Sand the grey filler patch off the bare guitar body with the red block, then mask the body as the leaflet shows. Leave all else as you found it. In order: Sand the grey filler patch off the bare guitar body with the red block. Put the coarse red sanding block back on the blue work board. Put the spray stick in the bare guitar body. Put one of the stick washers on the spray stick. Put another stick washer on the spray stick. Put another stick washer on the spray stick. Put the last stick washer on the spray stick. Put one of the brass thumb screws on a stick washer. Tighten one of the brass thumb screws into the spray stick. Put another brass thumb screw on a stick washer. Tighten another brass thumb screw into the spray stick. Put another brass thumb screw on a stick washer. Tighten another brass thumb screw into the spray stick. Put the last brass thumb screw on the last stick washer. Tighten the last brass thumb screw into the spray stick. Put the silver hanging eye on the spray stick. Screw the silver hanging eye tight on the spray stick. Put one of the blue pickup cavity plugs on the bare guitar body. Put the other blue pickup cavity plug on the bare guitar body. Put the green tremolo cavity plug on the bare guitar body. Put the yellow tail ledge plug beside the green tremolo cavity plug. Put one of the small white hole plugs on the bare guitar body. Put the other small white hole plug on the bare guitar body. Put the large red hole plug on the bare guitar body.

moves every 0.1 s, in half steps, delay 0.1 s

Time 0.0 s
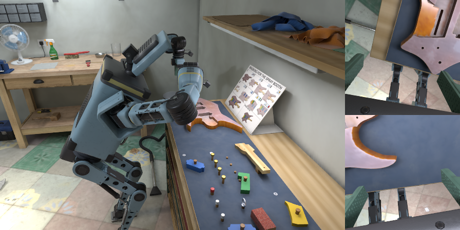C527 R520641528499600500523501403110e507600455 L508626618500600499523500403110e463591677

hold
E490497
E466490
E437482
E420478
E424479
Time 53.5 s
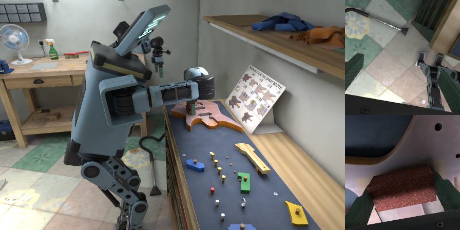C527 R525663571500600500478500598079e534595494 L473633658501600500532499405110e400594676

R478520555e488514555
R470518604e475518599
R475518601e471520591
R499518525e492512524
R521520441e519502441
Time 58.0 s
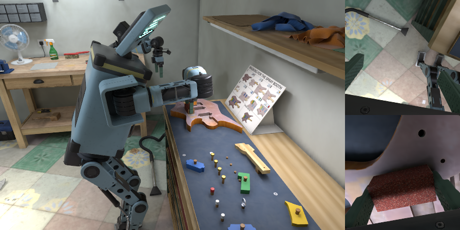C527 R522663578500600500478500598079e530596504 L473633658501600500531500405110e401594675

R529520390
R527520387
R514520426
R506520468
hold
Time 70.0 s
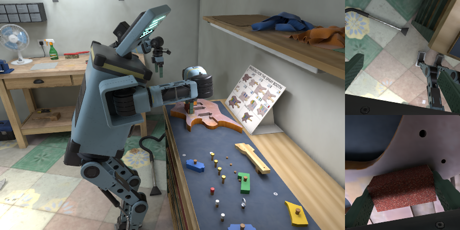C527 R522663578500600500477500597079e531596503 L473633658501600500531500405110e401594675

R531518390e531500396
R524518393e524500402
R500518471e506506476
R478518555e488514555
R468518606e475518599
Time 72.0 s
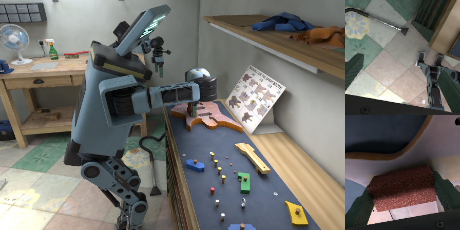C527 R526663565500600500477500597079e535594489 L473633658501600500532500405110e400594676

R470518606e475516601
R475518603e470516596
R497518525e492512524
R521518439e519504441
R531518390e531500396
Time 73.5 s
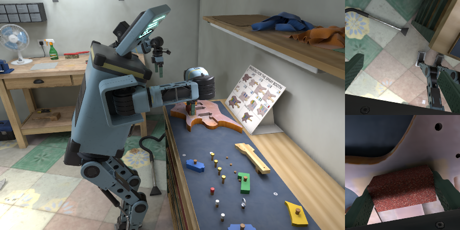C527 R525663568500600500477500597079e534595493 L473633658501600500532499405110e400594676

R478518555e488514555
R469518604e475518599
R475518603e470516594
R497518525e492510524
R521518439e519502443
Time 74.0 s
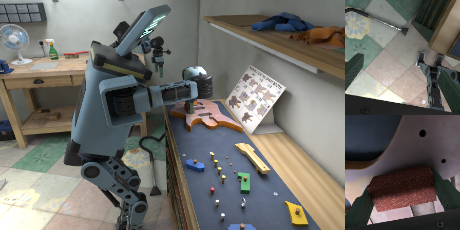C527 R522663578500600500477500597079e531596503 L473633658501600500531500405110e401594675

R531518390e531500396
R524518393e523502400
R500518471e506506476
R478518555e488512555
R470518606e475518601
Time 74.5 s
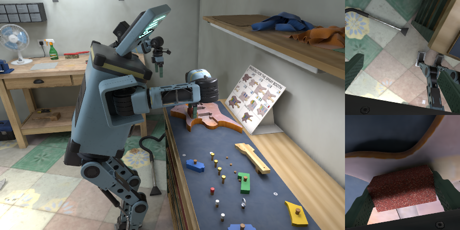C527 R526663562500600500477500597079e535594489 L473633657501600500531500405110e401594675

R475518603e470516596
R499518525
R521518439
R531518390
R527520387e524498393
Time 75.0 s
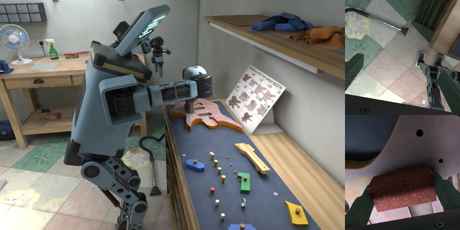C527 R524663574500600500477500597079e532595499 L473633659501600500532499405110e400594676

R514520426
hold
hold
hold
R487520537
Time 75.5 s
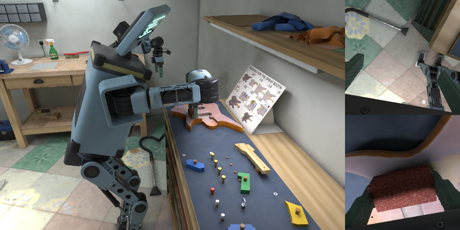C527 R527663559500600500477500597079e535594485 L473633658501600500531499405110e400594675

R473520583
R469520612
R475518603e470512596
R497520525
R521520439
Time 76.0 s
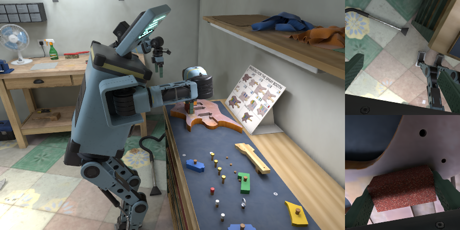C527 R523663576500600500477500597079e531596503 L473633658501600500531500405110e401594675

R531520390
R524520393e523500400
R500520471e505502475
R480520555e488510555
R470520606e475518601
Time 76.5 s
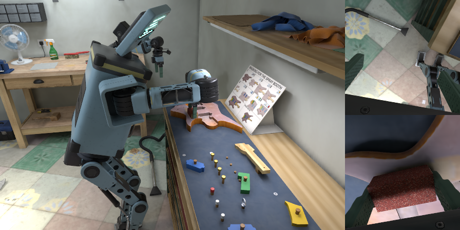C527 R526663562500600500477500597079e535594488 L473633657501600500531500405110e401594675

R475518601e472520593
R497518525e492512524
R521520441e519504441
R531520390e530500394
R524520393e523500400
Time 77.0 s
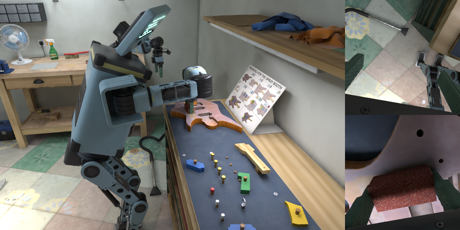C527 R524663574500600500477500597079e532595499 L473633658501600500532499405110e400594676

R500520471e505506475
R478520555e488514555
R470520604e475518601
R475518601e472518593
R497520525e494514520
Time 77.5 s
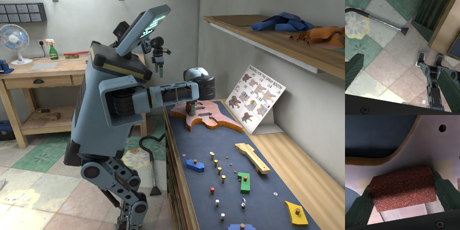C527 R524663570500600500477500597079e532595499 L473633657501600500531500405110e401594675

R521520441e519504441
R532520392e529498398
R524520393
R500520469
R478520555
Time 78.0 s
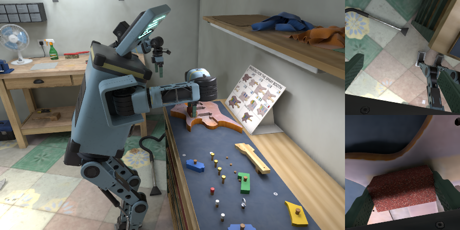C527 R526663563500600500477500597079e535594489 L473633658501600500531500405110e400594676

R470520604
R475518601e471514591
R499520525e492506524
R521520441e519502441
R531520390e531500396
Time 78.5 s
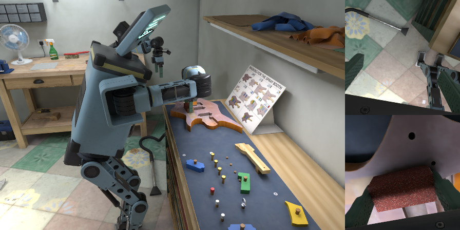C527 R522663578501600500477500597079e531596503 L473633658501600500532499405110e401594676

R524520393e523502400
R500520471e506508476
R478520555e488514555
R470520604e475518601
R475518601e472518593
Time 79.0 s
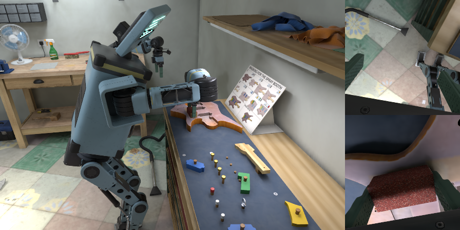C527 R525663567500600500477500597079e534595493 L473633657501600500531500405110e401594675

R497518525e494514520
R519520441e519506441
R532520392e529498399
R524520393e523500400
R500520469e507508472
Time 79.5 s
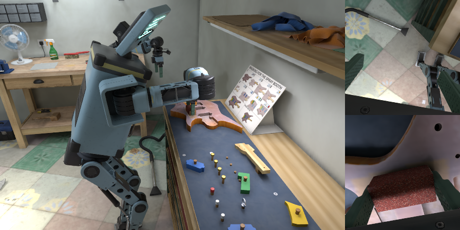C527 R525663568500600500477500597079e534595493 L473633658501600500532499405110e400594676

R478520555e488512555
R470520606e475518599
R475518603e470518594
R499518525e494514520
R521520439e519504443
